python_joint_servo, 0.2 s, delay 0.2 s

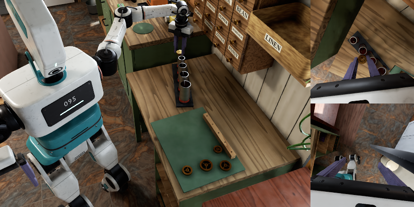R joints -2 123 34 117 -45 99 -125, 300 -310 397, -1 0 -100, -22 -97 0, 128. L joints 80 129 -84 73 -83 90 -133, 25 751 193, 0 -1 -100, 97 22 0, 34. Torso joints 313. Base. Camera 852 -265 1128, -49 48 -72, 71 70 -2
right.servo_j([-0.027, 2.147, 0.599, 2.042, -0.792, 1.728, -2.190])
right.gripper.move(0.128)
left.servo_j([1.389, 2.253, -1.472, 1.270, -1.441, 1.572, -2.322])
left.gripper.move(0.034)
torso.move(0.313)
base.move(0.000, 0.000, 0.000)

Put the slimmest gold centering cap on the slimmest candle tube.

right.servo_j([-0.028, 2.148, 0.599, 2.042, -0.793, 1.727, -2.190])
left.servo_j([1.347, 2.049, -1.464, 0.714, -1.436, 1.588, -2.595])
left.gripper.move(0.028)
